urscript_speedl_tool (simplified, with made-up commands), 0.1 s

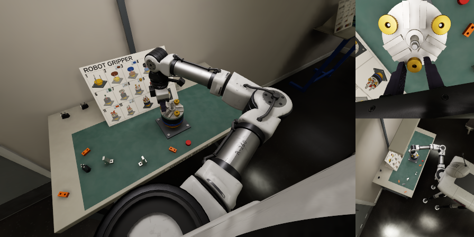R -69 482 464, 0 100 0, 25 0 -97, 33. Base. Head -21 51. Camera 1471, 0 78 63, 100 0 0

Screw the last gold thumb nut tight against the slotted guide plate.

speedl(in_tool([0.002, 0.000, 0.006, 0.01, 0.01, -2.23]), a=5)
rq_move(180)
set_base([0.000, 0.000, 0.00])
set_head([0.00, 0.00])
